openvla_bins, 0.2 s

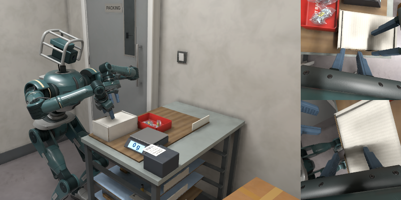R -236 80 1454, 15 69 71, 70 44 -57, 62. L -211 8 1528, 28 96 -6, -77 19 -61, 30. Base. Camera 664, 2 -95 -32

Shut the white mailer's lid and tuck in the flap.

128 128 128 128 128 128 143 128 128 128 128 128 128 70 128 128 128
